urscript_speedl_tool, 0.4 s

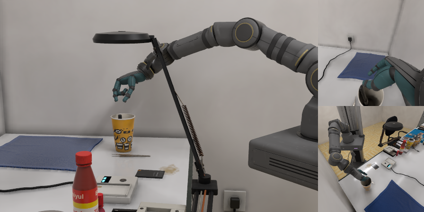R -125 249 1286, -22 77 -61, -94 0 34, 8, tips 13 25 105, 13 55 105, 5 36 62. Camera 1179, 0 21 98, 100 0 0

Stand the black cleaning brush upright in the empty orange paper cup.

speedl(in_tool([0.057, -0.048, -0.030, -0.01, 0.00, 0.00]), a=5)
rq_move(188)
set_thumb([-0.001, -0.028, 0.000])
set_index([0.000, 0.028, 0.000])
set_middle([0.000, 0.000, 0.000])
